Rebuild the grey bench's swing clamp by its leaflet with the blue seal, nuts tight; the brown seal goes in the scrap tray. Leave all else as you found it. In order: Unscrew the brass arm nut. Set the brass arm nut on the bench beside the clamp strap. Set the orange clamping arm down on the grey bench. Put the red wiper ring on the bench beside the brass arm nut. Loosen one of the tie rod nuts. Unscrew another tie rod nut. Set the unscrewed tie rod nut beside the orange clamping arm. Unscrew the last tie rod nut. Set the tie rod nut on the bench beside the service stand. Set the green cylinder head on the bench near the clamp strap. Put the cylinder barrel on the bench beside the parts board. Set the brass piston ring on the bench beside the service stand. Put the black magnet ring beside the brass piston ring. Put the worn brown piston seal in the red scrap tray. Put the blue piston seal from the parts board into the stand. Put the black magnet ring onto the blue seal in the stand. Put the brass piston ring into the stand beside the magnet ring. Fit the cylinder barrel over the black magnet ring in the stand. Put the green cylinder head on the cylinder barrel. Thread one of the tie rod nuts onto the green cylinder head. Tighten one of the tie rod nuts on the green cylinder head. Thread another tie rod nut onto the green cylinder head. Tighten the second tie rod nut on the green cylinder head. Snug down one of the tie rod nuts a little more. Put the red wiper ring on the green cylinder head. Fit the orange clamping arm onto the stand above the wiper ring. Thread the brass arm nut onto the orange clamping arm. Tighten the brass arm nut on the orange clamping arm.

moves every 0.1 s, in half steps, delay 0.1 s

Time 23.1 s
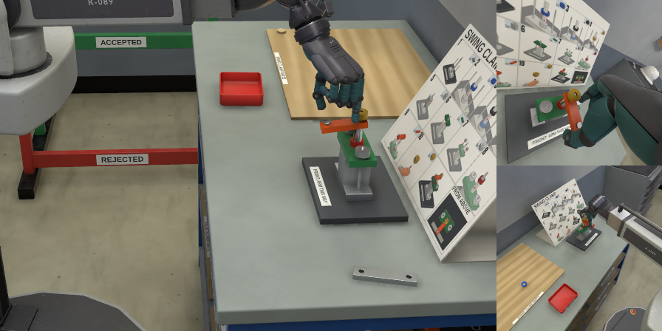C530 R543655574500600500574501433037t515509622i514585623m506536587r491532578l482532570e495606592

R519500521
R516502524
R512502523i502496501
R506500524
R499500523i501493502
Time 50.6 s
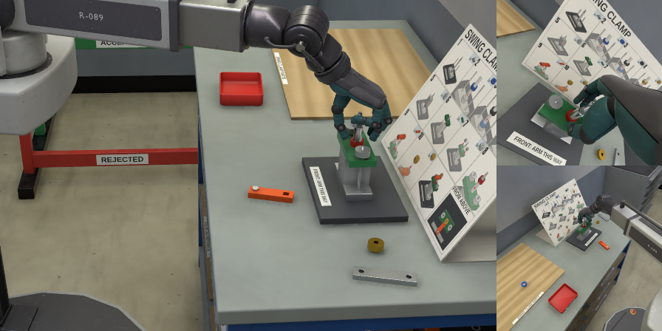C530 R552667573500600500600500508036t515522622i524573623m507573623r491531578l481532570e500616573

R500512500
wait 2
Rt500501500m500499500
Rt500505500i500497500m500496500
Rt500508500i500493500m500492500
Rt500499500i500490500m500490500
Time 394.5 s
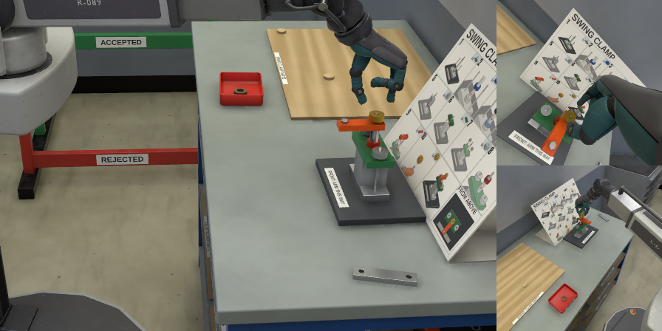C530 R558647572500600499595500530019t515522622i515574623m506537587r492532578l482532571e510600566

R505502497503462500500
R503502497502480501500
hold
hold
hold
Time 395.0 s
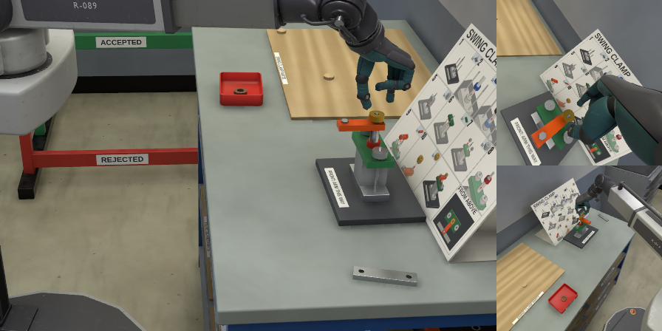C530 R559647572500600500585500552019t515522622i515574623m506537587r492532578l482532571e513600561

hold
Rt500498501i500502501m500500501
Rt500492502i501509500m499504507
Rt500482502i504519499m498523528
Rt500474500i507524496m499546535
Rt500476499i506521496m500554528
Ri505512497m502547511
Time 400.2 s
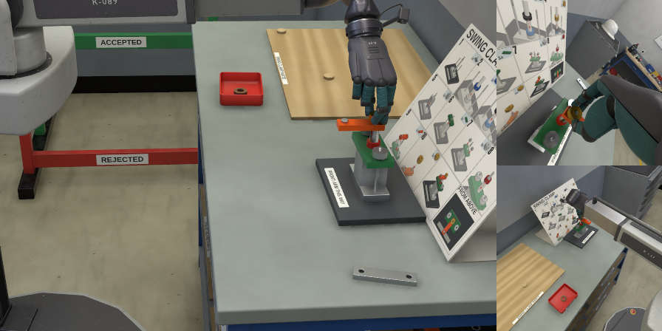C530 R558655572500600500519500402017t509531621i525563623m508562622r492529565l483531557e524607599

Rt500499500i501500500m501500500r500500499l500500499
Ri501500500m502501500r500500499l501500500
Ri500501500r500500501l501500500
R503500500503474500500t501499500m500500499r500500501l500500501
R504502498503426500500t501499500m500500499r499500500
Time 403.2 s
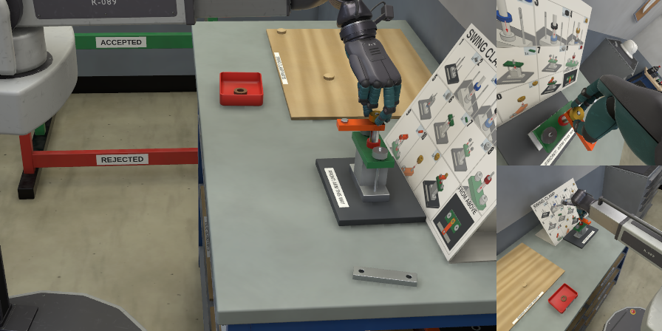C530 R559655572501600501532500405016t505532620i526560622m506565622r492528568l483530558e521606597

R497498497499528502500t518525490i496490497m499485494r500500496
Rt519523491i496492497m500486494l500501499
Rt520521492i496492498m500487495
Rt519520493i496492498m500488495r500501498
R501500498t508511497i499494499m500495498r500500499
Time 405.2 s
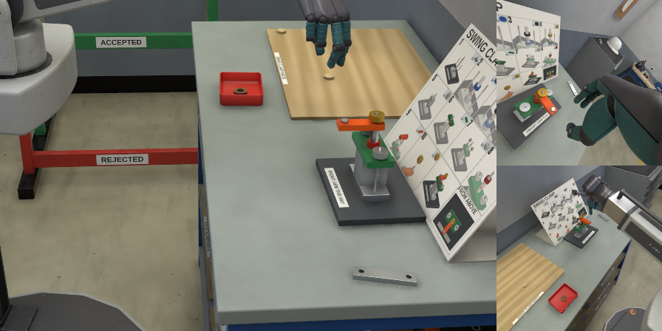C530 R532627577501600500542500409040t515520621i524575622m506575623r491531578l482532569e493584601

R480488504502494501500
R494496500
hold
hold
hold
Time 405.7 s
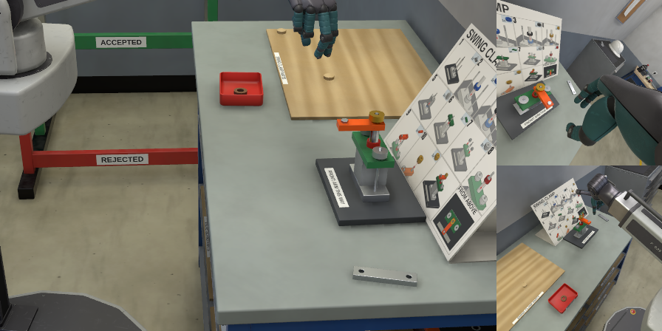C530 R529625577500600500544500410040t515520621i523575622m506575623r492531579l482532570e490582601

hold
hold
hold
hold
hold
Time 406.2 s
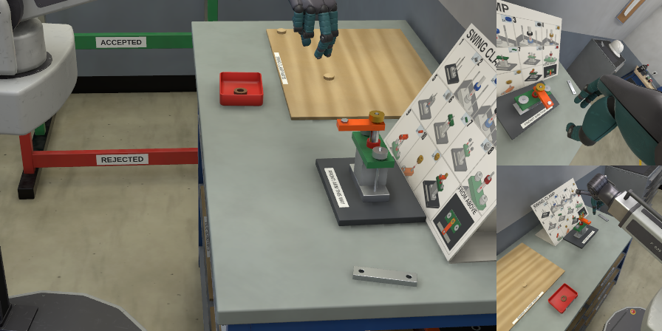C530 R529625577500600500544500410040t515520621i523575622m506575623r492531579l482532570e490582601

done
